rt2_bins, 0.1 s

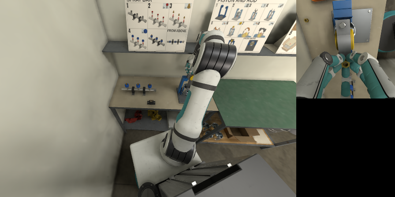R 520 -384 264, 0 0 -100, -18 98 0, 16, tips 0 -15 147, 15 -5 148, 10 13 147, -9 13 148, -15 -5 147. Base. Camera 12 160 772, 57 -20 -80, -33 -94 0

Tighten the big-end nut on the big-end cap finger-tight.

0 127 128 128 128 128 89 253 128 130 127 125 129 127 127 127 127 130 125 126 130 129 126 128 128 128
